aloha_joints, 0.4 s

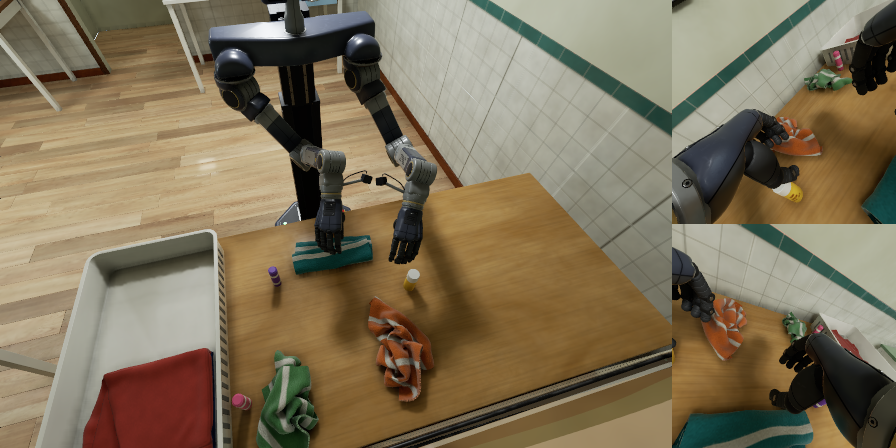R joints -52 49 33 81 -49 -77 37, 603 -5 983, 23 9 -97, 89 -42 17, 43, tips 15 18 124, 21 75 125, 4 76 125, -12 76 122, -28 78 109. L joints 23 52 -33 72 45 -66 -12, 671 142 983, 19 -20 -96, -88 41 -26, 43, tips 15 -18 125, 21 -76 126, 4 -76 125, -12 -77 122, -28 -78 109. Torso joints 584. Base. Camera 1074 -121 1733, -58 13 -80, 24 97 -1
[0.407, 0.903, -0.575, 1.255, 0.786, -1.152, -0.207, 0.45, 0.015, -0.018, 0.125, 0.021, -0.076, 0.126, 0.004, -0.076, 0.125, -0.012, -0.077, 0.122, -0.028, -0.078, 0.109, -0.912, 0.849, 0.583, 1.407, -0.857, -1.341, 0.651, 0.45, 0.015, 0.018, 0.124, 0.021, 0.075, 0.125, 0.004, 0.076, 0.125, -0.012, 0.076, 0.122, -0.028, 0.078, 0.109, 0.584, 0.000, 0.000, 0.000]

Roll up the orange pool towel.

[0.408, 0.903, -0.574, 1.253, 0.788, -1.151, -0.209, 0.45, 0.015, -0.017, 0.125, 0.021, -0.076, 0.126, 0.004, -0.076, 0.125, -0.012, -0.077, 0.122, -0.028, -0.078, 0.109, -0.912, 0.850, 0.582, 1.403, -0.859, -1.341, 0.652, 0.45, 0.015, 0.017, 0.124, 0.021, 0.076, 0.125, 0.004, 0.076, 0.125, -0.012, 0.076, 0.122, -0.028, 0.079, 0.109, 0.584, 0.025, 0.078, -0.081]
